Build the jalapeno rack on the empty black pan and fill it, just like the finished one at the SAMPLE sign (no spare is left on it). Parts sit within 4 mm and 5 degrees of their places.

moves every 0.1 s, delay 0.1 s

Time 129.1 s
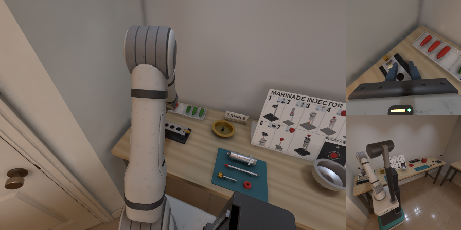C543 R476648421465576555590509544031e489532330 E433543

R525495518489513504500
R519498516489513504500
R515500515489514503500
R513500516490515502500
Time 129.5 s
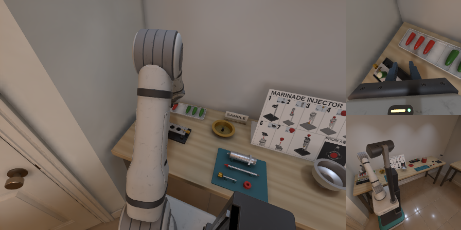C543 R486647429472583549595519523031e491534333 E433543

R511500516491515501500
R511501517492516499500
R509501519494517498500
R507501520495517498500
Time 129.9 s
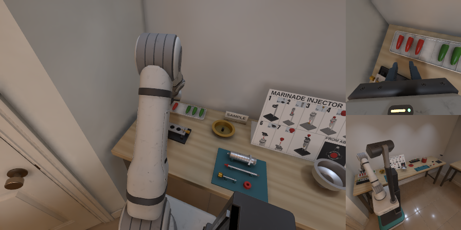C543 R490647436483588544598520498031e490537338 E433543

R505504522495516497500
R504508524493515496500
R502513526491513496500
R501516528489512495500
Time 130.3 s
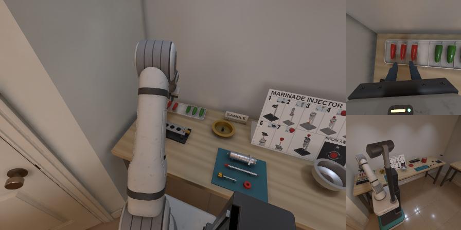C543 R492650447497593537596513475031e488545347 E433543

R500517529487512495500
R500517528488511496500
R500520520491508497500
R500520511495505498500
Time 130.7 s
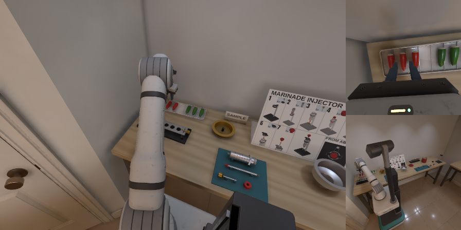C543 R492659458507598520591501459031e485562361 E433543

R500512504
hold
hold
hold
